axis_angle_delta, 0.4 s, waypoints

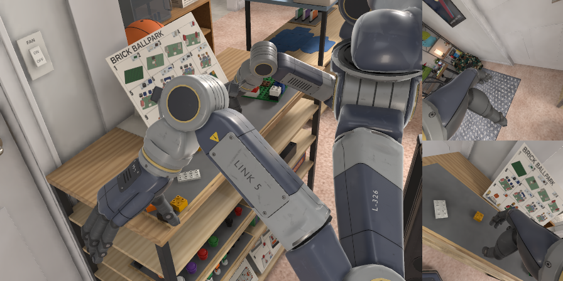R 416 -151 112, 0 0 -100, 95 -31 0, 56, tips 15 11 124, 24 82 125, 6 83 125, -10 40 66, -21 39 60. L 402 411 296, 0 0 -100, -82 -57 0, 96, tips 15 12 123, 21 -106 124, 4 -106 125, -13 -107 122, -28 -104 102. Base. Camera 144 747 755, 27 -75 -60, -96 -28 -9

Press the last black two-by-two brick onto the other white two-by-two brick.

right position: 4.3 16.0 -1.4; rotation: 0.08 -0.09 -0.99 3.8; gripper: 5.6; index: 0.0 0.0 0.0; middle: 0.0 0.0 0.0; ring: 0.0 0.0 0.0; little: 0.0 0.0 0.0
left position: 0.0 0.0 0.0
base: 0.0 0.0 0.0
